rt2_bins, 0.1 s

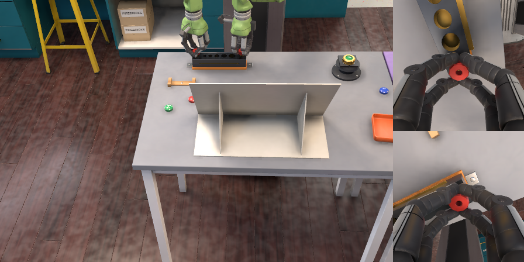R 390 -149 929, 0 0 -100, -27 -96 0, 0, tips 19 -5 146, 18 7 146, -18 7 146, -18 -6 145. L 365 21 928, 0 0 -100, -98 17 0, 0, tips 19 8 145, 18 -7 146, -18 -5 145, -18 8 146. Base. Camera 1777 244 1961, -67 -20 -71, -23 97 -6

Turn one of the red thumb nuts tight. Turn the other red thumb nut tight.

0 128 128 128 128 128 88 255 128 128 128 128 127 128 128 128 128 128 127 130 128 128 128 128 128 88 255 128 128 128 128 128 128 128 128 128 128 128 128 128 128 128
